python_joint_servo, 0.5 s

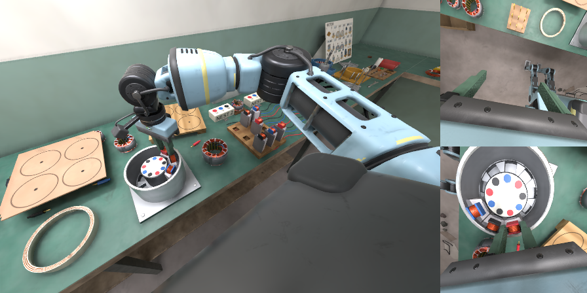R joints 126 23 -95 88 -84 87 -53, 545 -87 106, 0 2 -100, 88 47 1, 29. L joints 53 127 14 104 138 -114 21, 279 432 434, 0 0 -100, 0 -100 0, 110. Torso joints 363. Base. Head -36 48. Camera 193 -46 462, 54 -39 -74, -59 -81 0
right.servo_j([2.203, 0.404, -1.658, 1.543, -1.466, 1.514, -0.929])
right.gripper.move(0.029)
left.servo_j([0.927, 2.224, 0.244, 1.811, 2.401, -1.986, 0.370])
left.gripper.move(0.110)
torso.move(0.363)
base.move(0.000, 0.000, 0.000)
head.move(-0.628, 0.838)

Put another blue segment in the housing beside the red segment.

right.servo_j([2.249, 0.438, -1.627, 1.555, -1.427, 1.567, -0.930])
right.gripper.move(0.044)
left.servo_j([0.927, 2.225, 0.245, 1.811, 2.402, -1.986, 0.371])
